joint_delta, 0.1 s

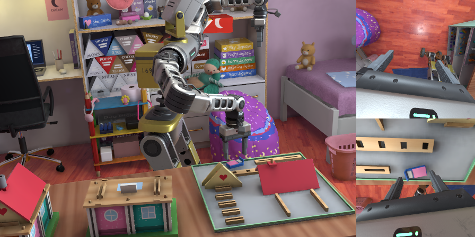R joints 78 68 -105 126 -109 72 115, 320 -259 859, 0 0 -100, -80 -60 0, 68. L joints -5 118 15 100 119 -93 16, 363 420 1151, 0 0 -100, 0 -100 0, 110. Torso joints 439. Base. Camera 518 -1765 1608, -25 90 -36, 97 24 -6

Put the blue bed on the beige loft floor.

R488490494495484495506500 B500500500
